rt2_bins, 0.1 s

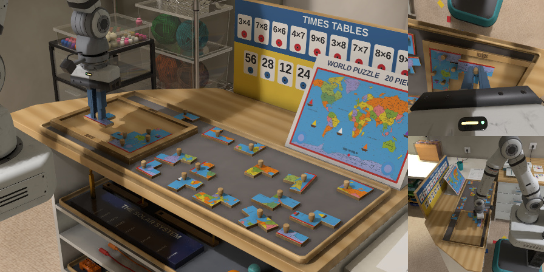R 395 82 83, -1 0 -100, -33 94 0, 10. Base. Camera -355 -1034 667, 63 64 -44, 71 -71 0

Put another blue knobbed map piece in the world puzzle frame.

0 128 128 124 128 128 128 240 128 128 128
